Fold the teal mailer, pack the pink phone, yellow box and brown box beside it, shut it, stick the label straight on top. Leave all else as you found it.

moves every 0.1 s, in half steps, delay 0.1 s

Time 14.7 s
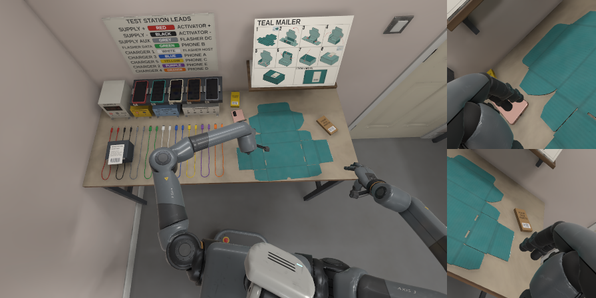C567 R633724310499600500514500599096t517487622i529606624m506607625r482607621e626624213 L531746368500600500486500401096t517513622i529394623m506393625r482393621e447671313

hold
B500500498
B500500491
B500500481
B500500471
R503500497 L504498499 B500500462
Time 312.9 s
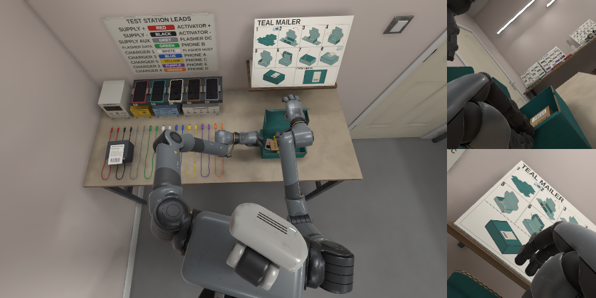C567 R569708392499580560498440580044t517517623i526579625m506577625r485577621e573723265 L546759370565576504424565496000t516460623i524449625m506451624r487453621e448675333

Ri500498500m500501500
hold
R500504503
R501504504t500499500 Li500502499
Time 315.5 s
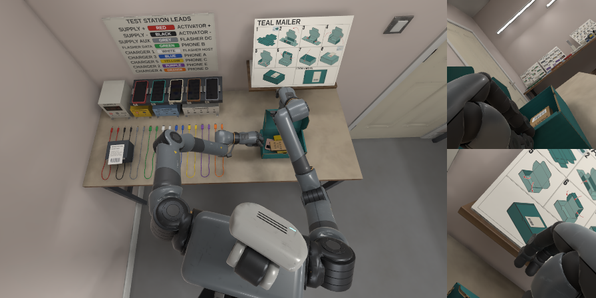C567 R564712403500597526497474597044t517517623i526577625m506577624r485577621e586706287 L546759370565576504424565496000t516461623i524451624m506452624r487453621e448675333

R502516426492500500500e514534455
R502518421
R501522425
R501530431
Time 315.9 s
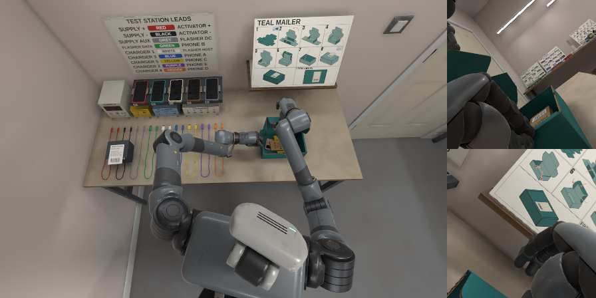C567 R565716388500598522497478598043t517518623i526577625m506577624r485577621e589712279 L546759370565576504424565496000t516461623i524451624m506452624r487453621e448675333

R501536434t500498500
R501542436
R501546442
R502556446500500500500t500498501
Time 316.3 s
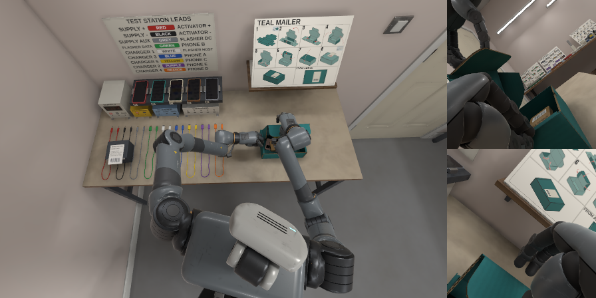C567 R565723374499598522498478598043t517517623i526577625m506577624r485577621e590720265 L546759370565576504424565496000t516461623i524451624m506452624r487453621e448675333

R501562450504500499500
R502562463511500500500 Lt499497499
R503554477517500500500t500501499
R501544490524500501500t500501499i500503501
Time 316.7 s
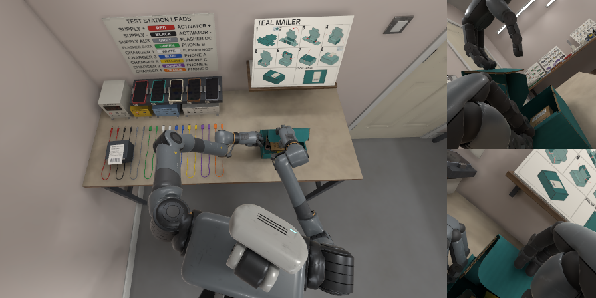C567 R565733364499596530498470596044t517515624i526575624m506576624r485577621e590725249 L546759370565576504424565496000t515461623i524451624m506452624r487453621e448675333

R501532499530500501500
R501528504533498501500i500504501m500502501
R501526507530498501500i500504501
R500530514511500500500
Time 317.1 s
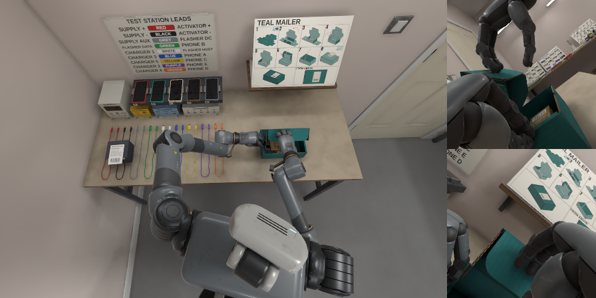C567 R565738363499586551497449586044t517516623i526577625m506577625r485577621e586727235 L546759370565576504424565496000t515461623i524451624m506452624r487453621e448675333

R500532523492500500500i500502500
R502532533476500499500
R503528534470502499500
R503514523479502499500i500499500
